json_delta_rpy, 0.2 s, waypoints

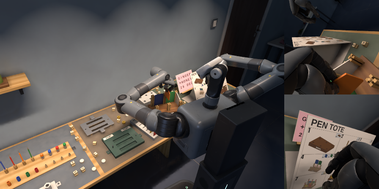R 419 -400 242, -1 0 -100, 82 -57 -1, 15, tips 17 31 124, 25 63 125, 6 62 125, -13 41 66. L 536 -128 194, 26 -12 -96, 22 97 -6, 0, tips 17 -37 123, 24 -52 125, 6 -52 124, -14 -42 57. Base. Camera -445 654 1012, 71 -41 -57, -48 -88 2

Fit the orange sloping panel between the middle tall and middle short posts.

{"right": {"position": {"x": 0.0, "y": -0.2, "z": 0.0}, "thumb": {"thumb_x": -0.1, "thumb_y": 0.1, "thumb_z": 0.0}, "index": {"index_x": 0.3, "index_y": 0.3, "index_z": -0.3}, "middle": {"middle_x": 0.0, "middle_y": 0.2, "middle_z": 0.0}, "ring": {"ring_x": -0.2, "ring_y": 0.1, "ring_z": -0.5}}, "left": {"position": {"x": 0.1, "y": -0.2, "z": -5.3}, "thumb": {"thumb_x": 3.2, "thumb_y": -22.3, "thumb_z": -9.9}, "index": {"index_x": -0.9, "index_y": 14.3, "index_z": -6.0}, "middle": {"middle_x": 0.0, "middle_y": 9.6, "middle_z": -5.1}, "ring": {"ring_x": 0.2, "ring_y": 0.4, "ring_z": 0.2}}, "base": {"forward": -0.2, "left": 0.0, "turn_left": 0.0}}
